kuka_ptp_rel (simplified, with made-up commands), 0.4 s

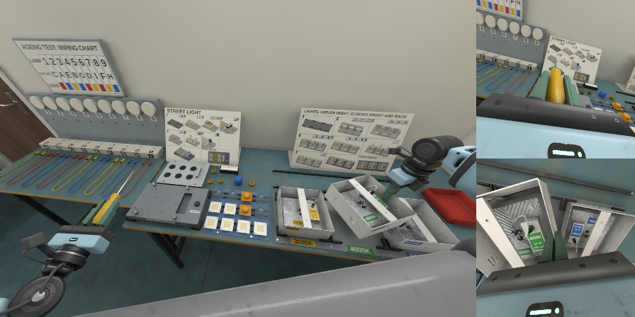R joints 58 84 -57 88 86 -81 -4, 375 -596 158, 0 -1 -100, 13 -99 1, 2. L joints 75 82 -114 130 -64 -58 -50, 420 329 222, 98 -19 0, -19 -98 0, 27. Torso joints 505. Base. Head -8 42. Camera 113 -12 637, 74 -10 -67, -14 -99 0

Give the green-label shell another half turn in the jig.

R: PTP_REL {A1 -3.91, A2 5.11, A3 -1.64, A4 5.21, A5 2.23, A6 5.42, A7 20.88}
R: GRIP(0.2)
L: PTP_REL {A1 0.03, A2 -0.08, A3 0.03, A4 -0.02, A5 0.12, A6 0.01, A7 -0.10}
L: GRIP(0.4)
